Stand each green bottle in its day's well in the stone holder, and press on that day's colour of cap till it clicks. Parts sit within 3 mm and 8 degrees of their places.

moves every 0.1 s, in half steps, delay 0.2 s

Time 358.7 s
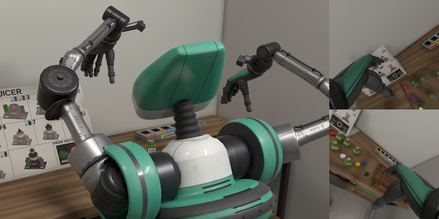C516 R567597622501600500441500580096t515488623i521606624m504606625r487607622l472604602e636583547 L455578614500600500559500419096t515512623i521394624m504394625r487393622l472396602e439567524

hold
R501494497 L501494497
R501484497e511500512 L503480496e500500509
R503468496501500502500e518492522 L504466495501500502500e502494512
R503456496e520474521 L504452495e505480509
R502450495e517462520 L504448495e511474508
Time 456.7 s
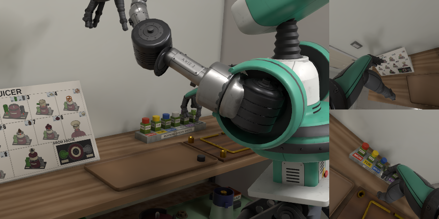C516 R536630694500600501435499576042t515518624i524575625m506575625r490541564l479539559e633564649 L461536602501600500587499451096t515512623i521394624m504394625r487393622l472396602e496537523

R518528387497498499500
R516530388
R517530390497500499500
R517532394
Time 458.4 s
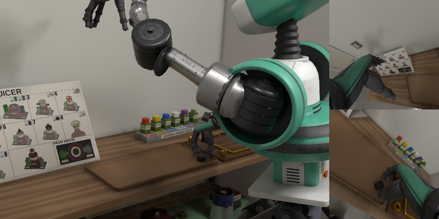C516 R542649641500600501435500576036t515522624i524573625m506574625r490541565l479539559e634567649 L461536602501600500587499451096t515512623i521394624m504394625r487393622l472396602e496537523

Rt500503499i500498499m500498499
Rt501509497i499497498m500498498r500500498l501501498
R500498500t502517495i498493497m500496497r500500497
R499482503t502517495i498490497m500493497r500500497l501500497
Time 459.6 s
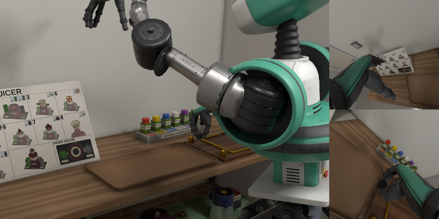C516 R542636661500600500435500576022t515529623i524566625m506565624r490540559l479540553e640564646 L461536602501600500587499451096t515512623i521394624m504394625r487393622l472396602e496537523

R499478620503500501500t502517495i498489497m500494498r500501498l500501499
R497480621l500501499
R497484621t502517495i498488497m500493498r500501499
R497486621r499501499
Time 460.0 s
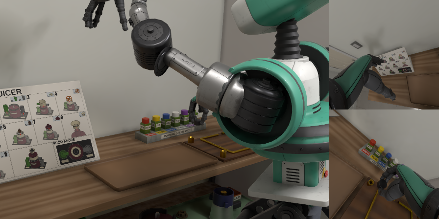C516 R542631686500600500435501576021t515529623i524566625m506565624r490542557l478541551e639563646 L461536602501600500587499451096t515512623i521394624m504394625r487393622l472396602e496537523

R499490620e451502519 Le502500499
R500492622e443498521
R500492622504500500500e431500520
R500498617504502498500
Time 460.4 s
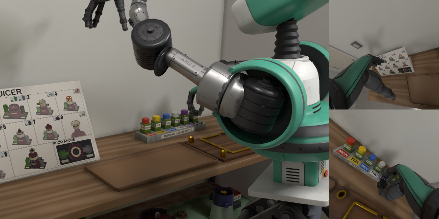C516 R542629711500600499435501576021t515529623i524566626m506564624r490543556l478542551e631564650 L461536602501600500587499451096t515512623i521394624m504394625r487393622l472396602e496537523

R497502612504502498500
R500508586
R501510558
R501508529
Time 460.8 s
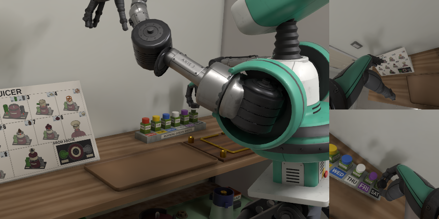C516 R541628734500600499435501576021t515529623i524566626m506564624r489543556l478542551e615565653 L461536602501600500587499451096t515512623i521394624m504394625r487393622l472396602e496537523

hold
R500500500t503515496i498490497m500495498
R500500500502500499500t502511498i499491498m500496499r500501500
hold
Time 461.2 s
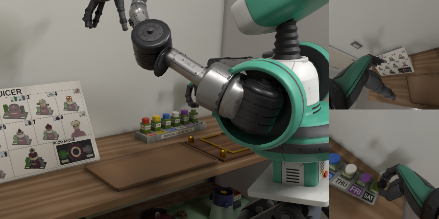C516 R541630739500600500435500576021t515529624i524566626m506564624r489543556l478542551e605568653 L461536602501600500587499451096t515512623i521394624m504394625r487393622l472396602e496537523

Rt502512497
Ri498492498
hold
hold
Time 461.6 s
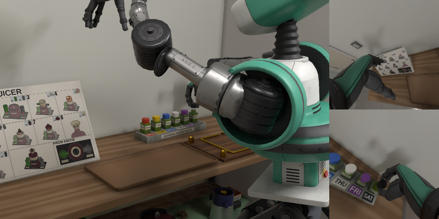C516 R541630739500600500435500576022t515528624i524566626m506564625r490543556l478542551e605568653 L461536602501600500587499451096t515512623i521394624m504394625r487393622l472396602e496537523

R499504498
R499510498
R501516497t502514496i499491497m500496498
R501518497t502516496i499490497m500495498
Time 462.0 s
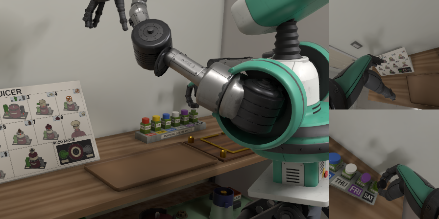C516 R541631739500600500435500576022t515528624i523566626m506564625r490543556l478542551e605568653 L461536602501600500587499451096t515512623i521394624m504394625r487393622l472396602e497537523

R500518500t503524492i498486495m500491496
R500518500
R500520500t503526491i498484495m499489496
R500522500
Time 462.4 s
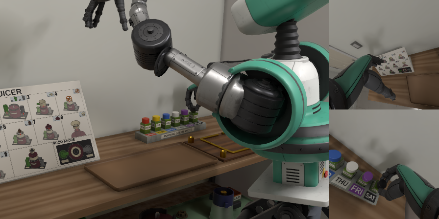C516 R541634739500600500435500576021t515529624i524566625m506564624r490543556l478542551e605569653 L461536602501600500587499451096t515512623i521394624m504394625r487393622l472396602e496537523

R500520500
R500526500t504530488i497483494m500488495
R500530500t505533486i497481493m500487494
R500532500t505536484i497480493m500485493
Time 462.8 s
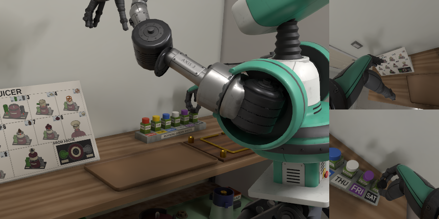C516 R541636739499600501436499576020t514529624i524565625m506563624r490543556l478542551e603571653 L461535601501600500587500451096t515512623i521394624m504394625r487393622l472396602e496537523

R501532502
hold
hold
hold
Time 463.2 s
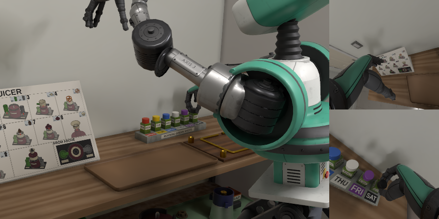C516 R541637739499600501436499577020t514529624i524565625m507563624r490543556l478542551e602572653 L461535601501600500587500451096t515512623i521394624m504394625r487393622l472396602e496537523

R499512498t504530488i498485495m499488495
R501496497t501512497i499494499m500495499
R502494499t500499500i499500500m500500499
Rt500499500i500501500m500501500
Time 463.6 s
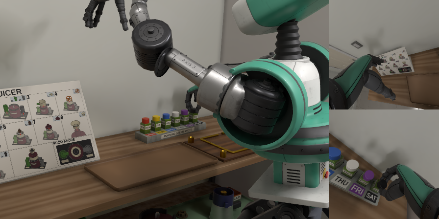C516 R541637739500600501436499576020t514529624i524565625m506563624r490543556l478542551e603571653 L461536601501600500587500451096t515512623i521394624m504394625r487393622l472396602e496537523

R501496497t500499500i500501500m500501500
R501494497t500501500i500499500m500499500
R500482500t500498499i500502499m500502499
R502468499t501491500i500509500m500510500r500498503l500499503
